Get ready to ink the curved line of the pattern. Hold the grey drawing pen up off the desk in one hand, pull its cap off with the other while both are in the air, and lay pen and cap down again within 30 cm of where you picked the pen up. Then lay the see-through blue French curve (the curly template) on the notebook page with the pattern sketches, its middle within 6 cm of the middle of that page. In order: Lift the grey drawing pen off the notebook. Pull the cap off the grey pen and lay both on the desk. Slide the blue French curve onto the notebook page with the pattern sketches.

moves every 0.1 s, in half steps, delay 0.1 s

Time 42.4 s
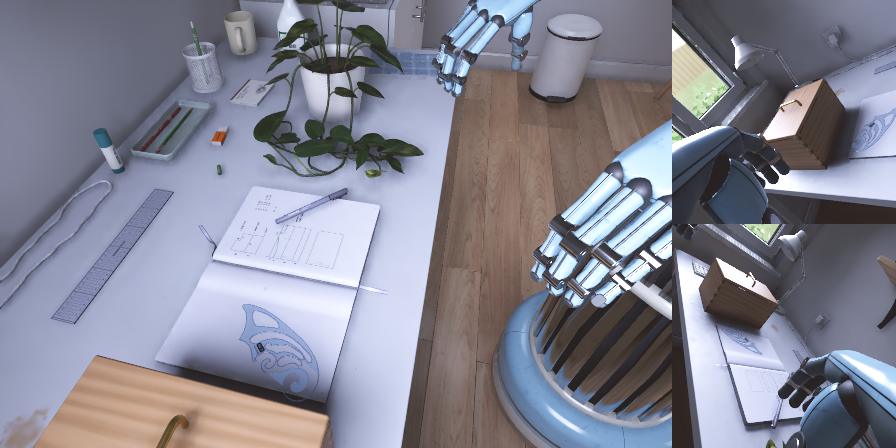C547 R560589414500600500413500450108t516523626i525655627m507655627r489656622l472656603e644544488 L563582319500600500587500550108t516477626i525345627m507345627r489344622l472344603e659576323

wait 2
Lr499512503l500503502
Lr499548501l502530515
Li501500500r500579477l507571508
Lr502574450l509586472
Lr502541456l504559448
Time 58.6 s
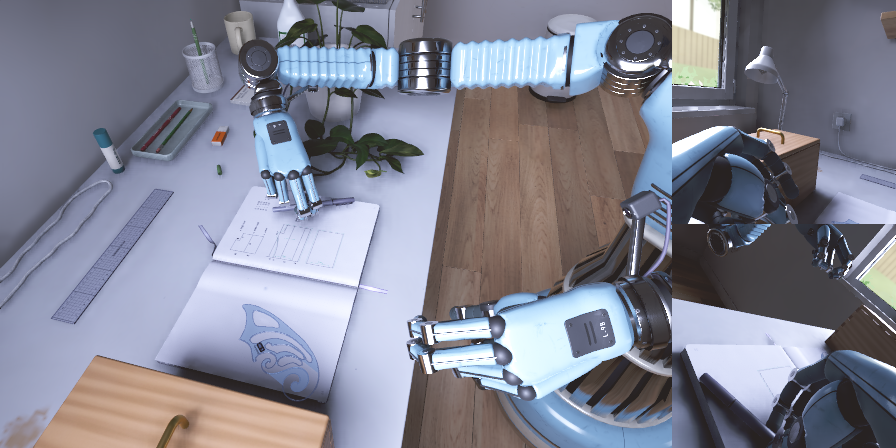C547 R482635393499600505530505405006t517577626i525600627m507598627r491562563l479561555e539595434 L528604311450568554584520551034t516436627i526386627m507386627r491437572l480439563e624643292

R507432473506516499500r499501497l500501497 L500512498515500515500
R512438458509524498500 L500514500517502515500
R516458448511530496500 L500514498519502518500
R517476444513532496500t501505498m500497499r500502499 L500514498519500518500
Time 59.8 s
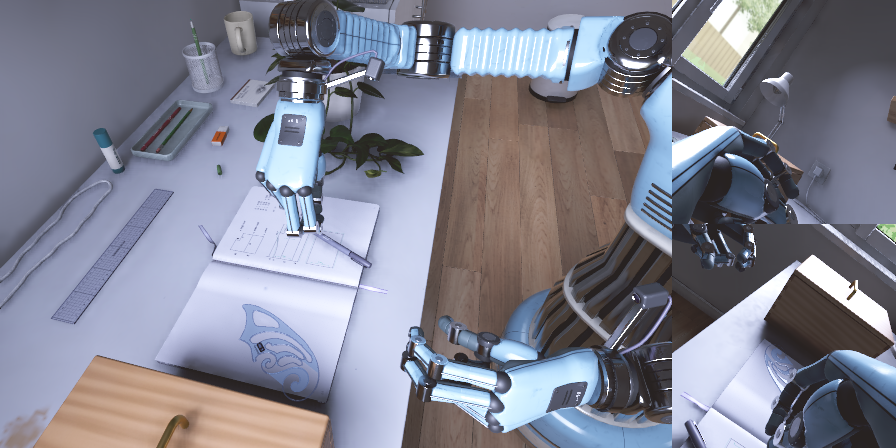C547 R491614363515595527470531410000t517582625i525597626m507595626r490565557l478562551e538589435 L526610311436520574576529558034t516436627i526386627m507386627r491437572l480439563e646656304

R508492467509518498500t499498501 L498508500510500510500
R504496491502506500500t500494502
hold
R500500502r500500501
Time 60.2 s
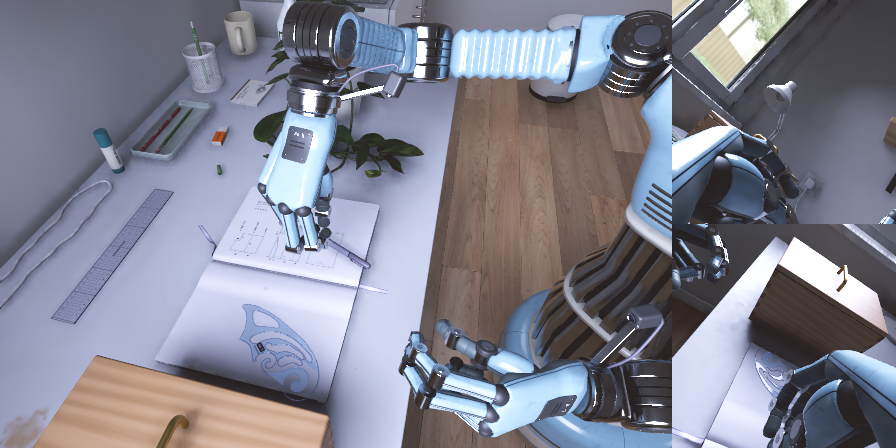C547 R493612355520593530458536417000t516579626i526594627m507593627r490563571l480560562e536587429 L526612311435508576574530560034t516436627i526386627m507386627r491437572l480439563e649657306

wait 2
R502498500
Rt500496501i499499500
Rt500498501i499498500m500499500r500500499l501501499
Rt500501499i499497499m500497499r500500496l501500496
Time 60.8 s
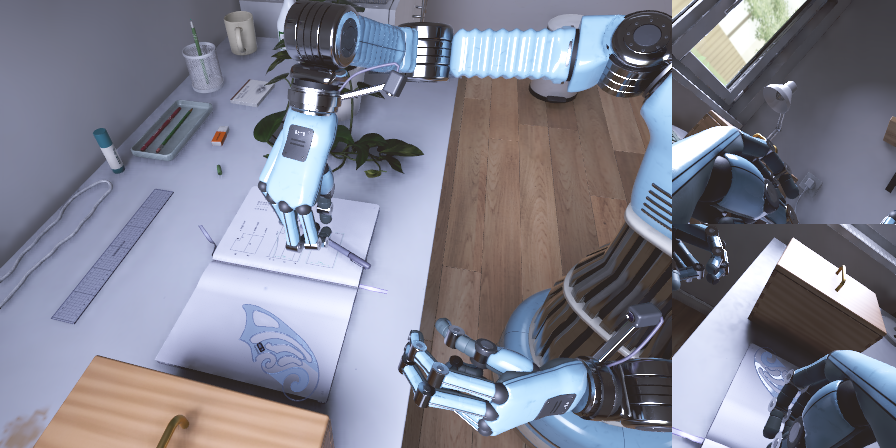C547 R493612356520593530457536417003t517574627i525593627m507593627r490563571l480560563e536587429 L526612311435508576574530560034t516436627i526386627m507386627r491437572l480439563e648657306

Rt500503499
Rt500503498i500498499r500500496l501500496
R501502506498502502500t500500499i500501500m500501500l501500498
R501506518495508505500t499494502i501511501m500511501r500500501l501500501
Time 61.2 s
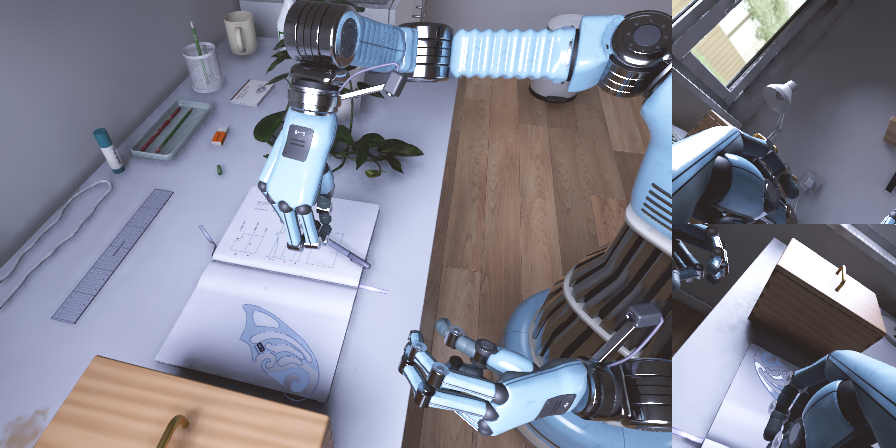C547 R493612356520593530457536417000t517577626i525590626m507590626r491563567l480560558e536587429 L526612311435508576574530560034t516436627i526386627m507386627r491437572l480439563e648657306

R500512533490514510500t499487503i501519502m500522502r500500503l500500502
R501518547485518515500t500485501i501519501m499518501r500499504l500500502
R502522555481522517500t500487500i500517500m500517500r500500503l500500502
R503526558481524517500t500495500l501500502
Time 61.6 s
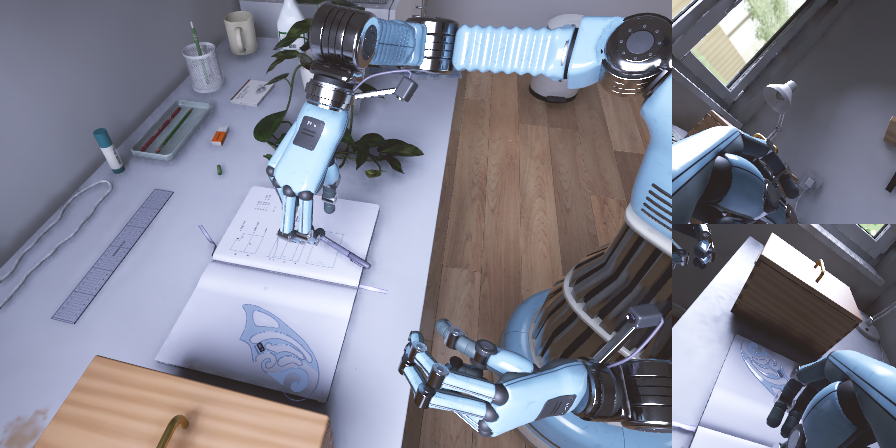C547 R493615363514597519445523420030t516564628i526610628m507610628r491562570l479560560e541590441 L526612311435508576574530560034t516436627i526386627m507386627r491437572l480439563e648657306

R505538552483520515500l501500502
R505562540485516514500m500502500
R503572529490512508500t501502498
R501562514 L500500500
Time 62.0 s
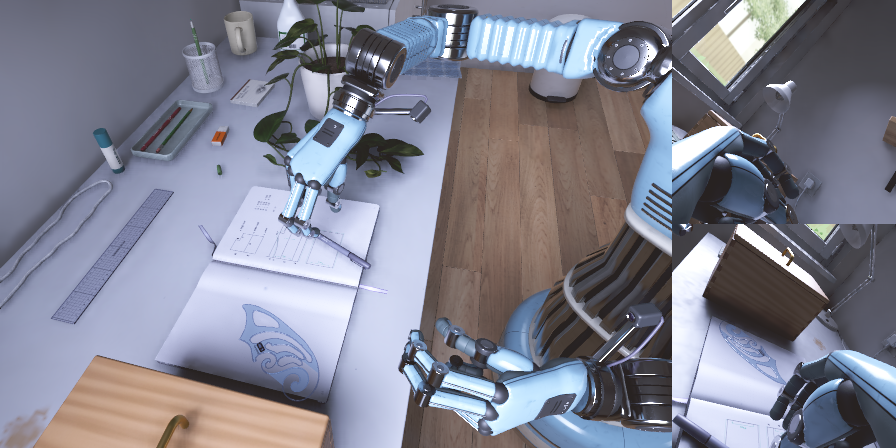C547 R493626373504600505432506427042t516560628i526618628m507618627r491563571l480560562e554592460 L526612311435508576574530560034t516436627i526386627m507386627r491437572l480439563e648657306

R501540504500502500500t500500499
R500518500
R502504500
hold
